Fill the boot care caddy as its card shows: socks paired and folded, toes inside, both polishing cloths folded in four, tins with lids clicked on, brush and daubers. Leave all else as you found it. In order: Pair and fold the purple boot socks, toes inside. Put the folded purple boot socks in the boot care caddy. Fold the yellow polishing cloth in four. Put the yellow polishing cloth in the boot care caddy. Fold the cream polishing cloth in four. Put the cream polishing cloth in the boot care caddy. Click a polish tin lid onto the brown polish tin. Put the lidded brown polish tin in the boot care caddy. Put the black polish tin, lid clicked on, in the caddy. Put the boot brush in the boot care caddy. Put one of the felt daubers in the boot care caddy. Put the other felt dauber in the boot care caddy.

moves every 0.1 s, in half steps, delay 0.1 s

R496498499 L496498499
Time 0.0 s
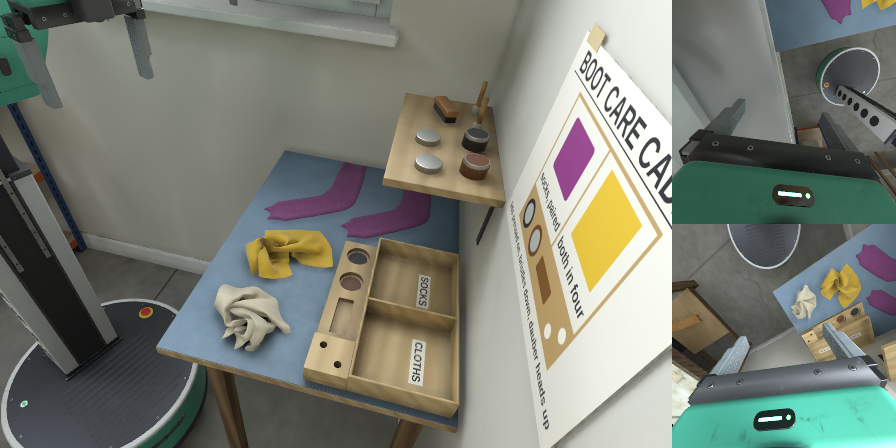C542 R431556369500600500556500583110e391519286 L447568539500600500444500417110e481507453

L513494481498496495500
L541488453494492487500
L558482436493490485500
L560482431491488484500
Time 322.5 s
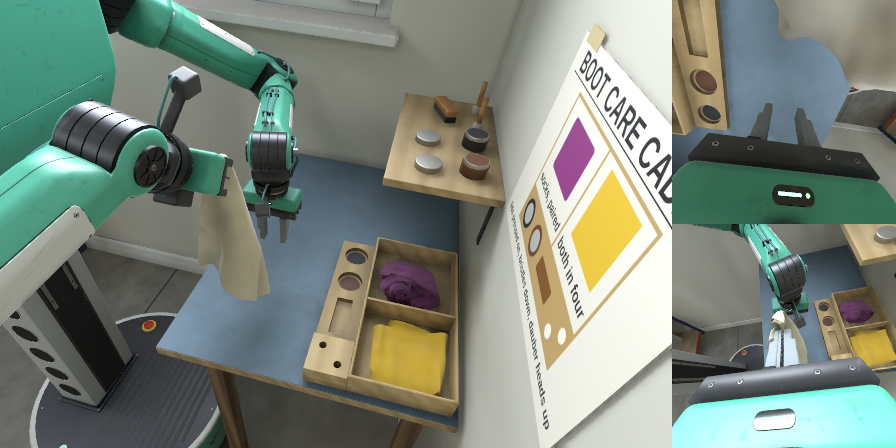C542 R463586368517564575598500478002e414567245 L476652405500600500402500522034e465603497

hold
hold
hold
hold
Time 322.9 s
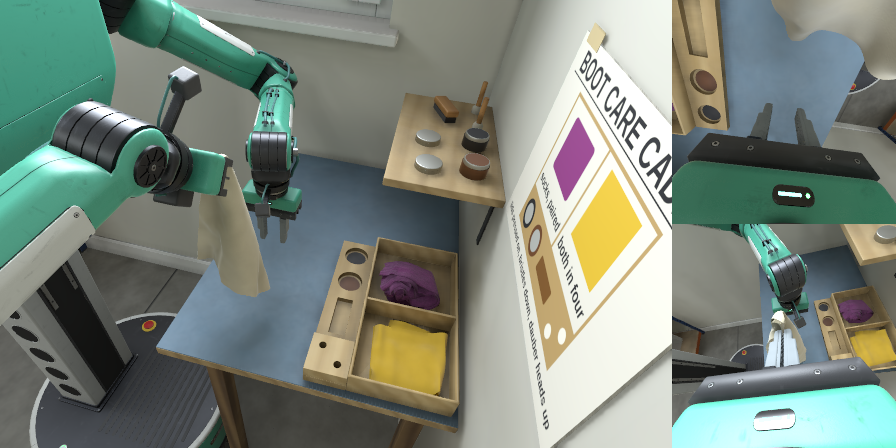C542 R463586368517564575598500478002e414567245 L476652405500600500402500522034e465603497

hold
hold
hold
hold
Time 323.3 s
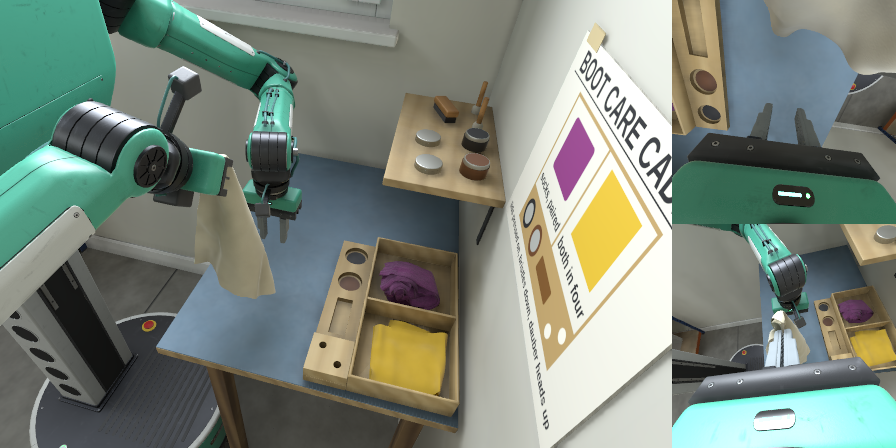C542 R463586368517564575598500478002e414567245 L476652405500600500402500522034e465603497

hold
hold
hold
hold
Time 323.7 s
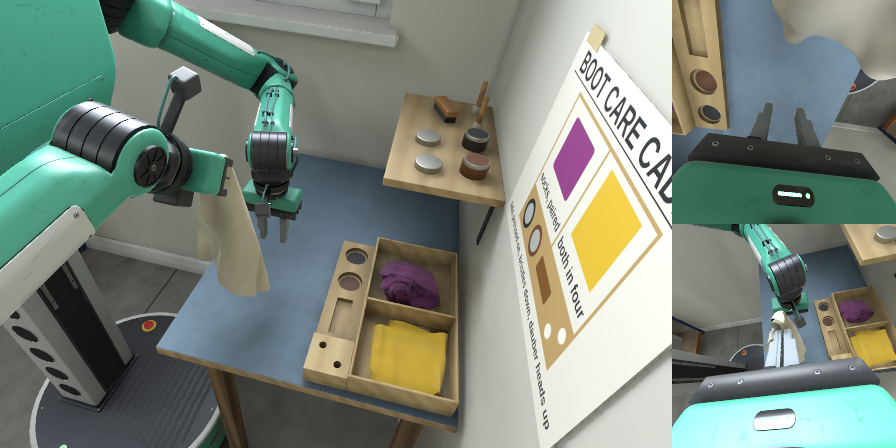C542 R463586368517564575598500478002e414567245 L476652405500600500402500522034e465603497

hold
hold
hold
hold
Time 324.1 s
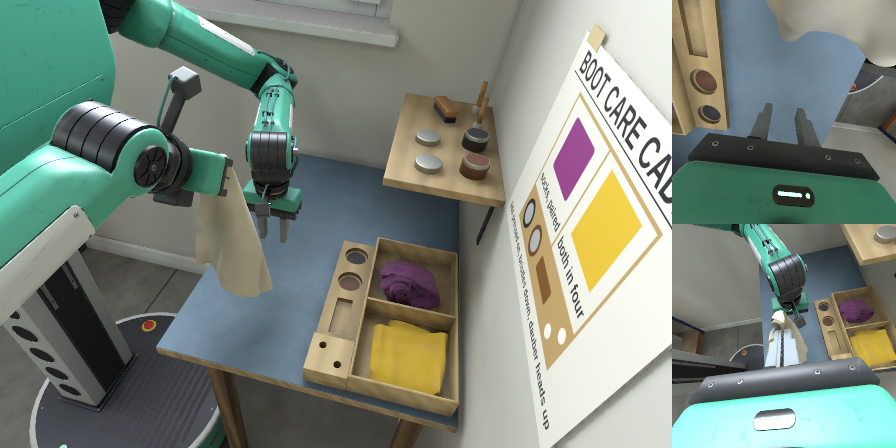C542 R463586368517564575598500478002e414567245 L476652405500600500402500522034e465603497

hold
hold
hold
hold
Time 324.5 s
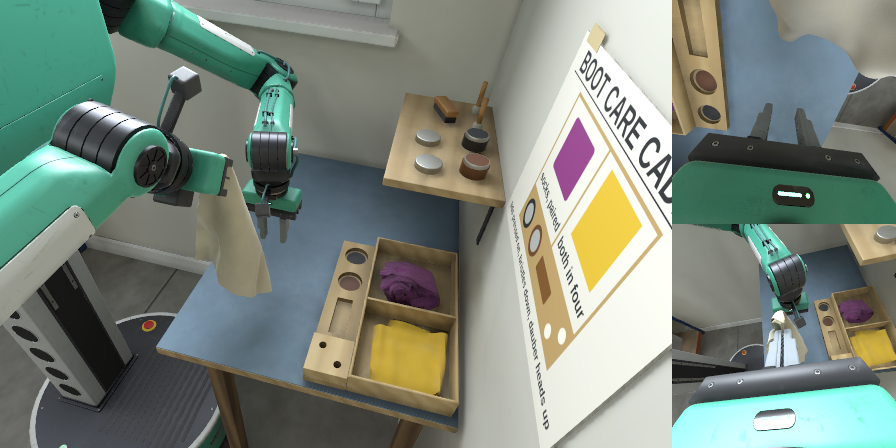C542 R463586368517564575598500478002e414567245 L476652405500600500402500522034e465603497

hold
hold
hold
hold
